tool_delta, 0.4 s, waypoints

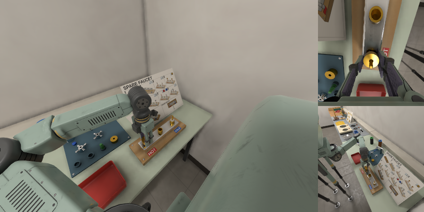R -68 459 307, 0 100 0, 75 0 -66, 37. Base. Camera 535, 0 63 78, 100 0 0

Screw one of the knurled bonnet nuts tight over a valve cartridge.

R499500502500499599491 B500500500
